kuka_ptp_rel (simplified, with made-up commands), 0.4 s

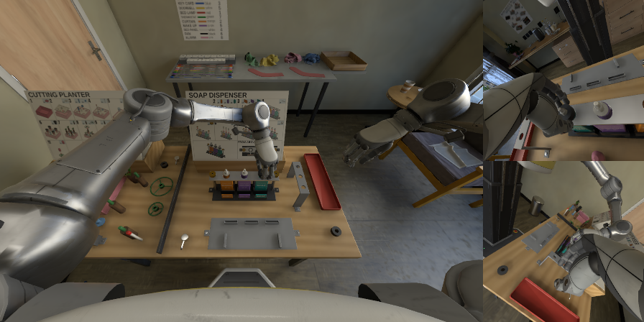R joints 61 95 -78 100 -42 67 85, 473 -384 273, 0 0 -100, -10 99 0, 28, tips 15 29 134, 25 72 135, 7 73 135, -11 43 71. L joints 84 20 -96 64 -45 74 70, 519 -86 150, 0 -1 -100, 91 42 0, 32, tips 14 -24 134, 26 -72 136, 7 -73 135, -11 -43 71. Torso joints 792. Base. Head 0 50. Camera 133 -2 686, 64 0 -77, 0 -100 0

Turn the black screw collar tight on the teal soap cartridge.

R: PTP_REL {A1 0.06, A2 0.05, A3 0.02, A4 0.18, A5 -0.08, A6 -0.07, A7 0.17}
R: GRIP(28.1)
L: PTP_REL {A1 5.47, A2 -12.57, A3 -4.75, A4 -13.38, A5 -8.80, A6 22.55, A7 -38.82}
L: GRIP(13.3)
L: SET_thumb({thumb_x 1.8, thumb_y -20.0, thumb_z -3.9})
L: SET_index({index_x -1.4, index_y 7.3, index_z -2.7})
L: SET_middle({middle_x -0.1, middle_y 5.9, middle_z -3.5})
L: SET_ring({ring_x 0.0, ring_y -0.2, ring_z -2.4})
